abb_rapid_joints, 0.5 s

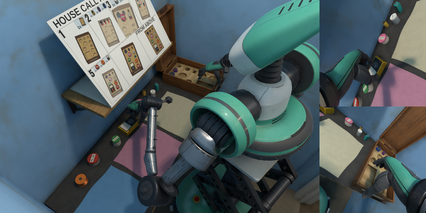R joints 0 32 -4 144 31 -89 12, 379 -181 114, -1 0 -100, 94 34 -1, 96, tips 15 -12 123, 21 106 124, 4 106 125, -13 107 122, -28 104 102. L joints 9 48 -15 132 20 -82 24, 445 261 85, 4 26 -96, -99 16 1, 18, tips 15 -24 124, 15 -70 125, 6 -43 74, -10 -40 66, -21 -39 60. Torso joints 234. Base. Camera -130 568 912, 52 -40 -76, -64 -77 -3
T_ROB_R: MoveAbsJ [-0.4,32.4,-4.0,143.7,30.6,-88.8,11.8], vmax, fine, tool0;
T_ROB_R: g_MoveTo 96.0;
T_ROB_R: Set_thumb [15.0,-12.1,123.1];
T_ROB_R: Set_index [21.1,105.7,124.2];
T_ROB_R: Set_middle [3.9,106.3,125.3];
T_ROB_R: Set_ring [-12.5,106.7,121.6];
T_ROB_R: Set_little [-28.1,104.4,102.2];
T_ROB_L: MoveAbsJ [9.5,48.3,-15.3,131.6,20.1,-82.5,23.8], vmax, fine, tool0;
T_ROB_L: g_MoveTo 18.1;
T_ROB_L: Set_thumb [15.1,-23.5,124.3];
T_ROB_L: Set_index [15.5,-70.1,125.1];
T_ROB_L: Set_middle [6.2,-43.2,74.2];
T_ROB_L: Set_ring [-9.8,-39.9,65.9];
T_ROB_L: Set_little [-21.3,-38.7,59.5];
Set_torso [234.3];
Set_base [0.0,0.0,0.0];

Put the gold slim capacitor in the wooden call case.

T_ROB_R: MoveAbsJ [-0.6,32.5,-3.7,143.7,30.8,-88.6,11.7], vmax, fine, tool0;
T_ROB_R: Set_thumb [14.9,-12.0,123.1];
T_ROB_L: MoveAbsJ [9.6,48.2,-15.4,131.7,20.0,-82.7,23.9], vmax, fine, tool0;
T_ROB_L: g_MoveTo 18.3;
T_ROB_L: Set_thumb [15.2,-23.5,124.3];
T_ROB_L: Set_index [15.3,-70.1,125.3];
T_ROB_L: Set_middle [6.2,-43.3,74.4];
T_ROB_L: Set_ring [-9.9,-40.1,65.2];
T_ROB_L: Set_little [-21.1,-38.8,59.1];
Set_base [-5.7,9.2,12.3];
